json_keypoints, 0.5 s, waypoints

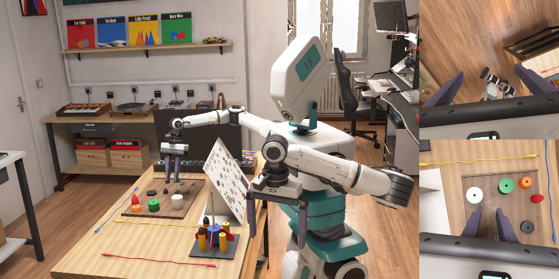R 492 -481 134, 23 24 -94, 72 -69 0, 34. L 365 393 283, 0 -1 -100, 70 -71 0, 128. Base. Camera 780 1282 890, -25 -92 -31, -96 29 -7
{"right": {"points": [464.1, -510.0, 247.1, 472.0, -462.0, 134.1, 511.3, -499.7, 133.9]}, "left": {"points": [365.2, 393.5, 402.6, 416.8, 340.0, 282.8, 313.1, 445.6, 282.4]}, "base": [0.0, 0.0, 0.000]}

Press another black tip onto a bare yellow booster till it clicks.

{"right": {"points": [454.7, -616.8, 196.7, 483.8, -577.8, 83.7, 502.4, -629.1, 83.9]}, "left": {"points": [365.2, 393.3, 402.6, 416.8, 339.9, 282.8, 313.1, 445.6, 282.5]}}
